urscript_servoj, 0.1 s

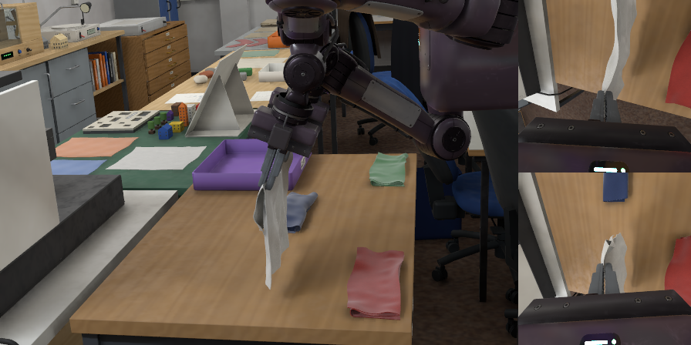R joints -3 -2 -23 130 -35 -114 148, 402 -76 218, 36 -4 -93, -93 9 -36, 2. L joints 107 35 -112 129 -70 -19 86, 417 102 219, 37 -3 -93, -92 10 -37, 2. Torso joints 829. Base. Camera 275 1360 618, 12 -95 -29, -99 -10 -7
servoj([-0.0474, -0.0425, -0.3929, 2.2765, -0.6153, -1.9839, 2.5901]) # right
rq_move(250) # right
servoj([1.8703, 0.6087, -1.9617, 2.2565, -1.2299, -0.3255, 1.5027]) # left
rq_move(250) # left
set_torso([0.829])
set_base([0.000, 0.000, 0.0000])

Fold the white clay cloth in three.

servoj([-0.0484, -0.0250, -0.3865, 2.2573, -0.6167, -1.9521, 2.5974]) # right
rq_move(246) # right
servoj([1.8462, 0.6054, -1.9742, 2.2197, -1.2106, -0.3347, 1.4757]) # left
rq_move(247) # left
set_base([0.000, 0.000, -0.0001])
